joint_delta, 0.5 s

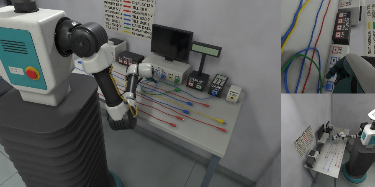R joints -6 19 113 12 -51 -49, 474 -343 62, 47 -51 -72, 73 68 0, 19, tips 16 23 125, 15 71 125, 6 43 74, -10 40 66, -21 39 59. Torso joints 433. Base. Camera -539 -468 695, 79 16 -59, 22 -98 3

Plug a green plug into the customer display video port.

R502504493506504500500t500500500i500500500m500500499r500500499l501500499 B514480469
